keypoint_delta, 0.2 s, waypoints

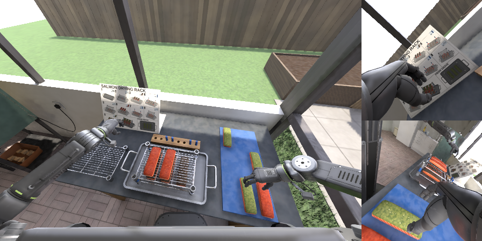R 329 593 133, -10 98 -17, -97 -6 22, 64, tips 13 1 105, 19 77 106, 6 78 105, -8 34 55, -18 33 50. L -331 524 399, 1 92 39, -14 39 -91, 27, tips 13 -19 105, 20 -59 105, 6 -59 105, -8 -34 56, -18 -33 50. Base. Head 0 49. Camera 702, 0 75 66, 100 0 0

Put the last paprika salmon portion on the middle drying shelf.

R556519481503497487494497490i500500500m500500500r500500500l500500500 L500500500499502496501498504t500500500m500499500r500500499l500500500 B500500500
